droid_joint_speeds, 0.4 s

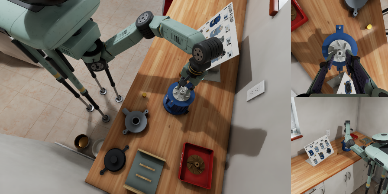R joints -44 121 78 71 63 110 73, 759 21 212, 0 -1 -100, -95 30 0, 35. Torso joints 619. Base. Camera 725 -351 798, -17 37 -91, 89 46 2

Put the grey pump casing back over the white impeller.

[0.01, 0.07, -0.08, 0.13, -0.10, 0.01, -0.20, 0.49, 0.000, 0.000, 0.000, 0.000]
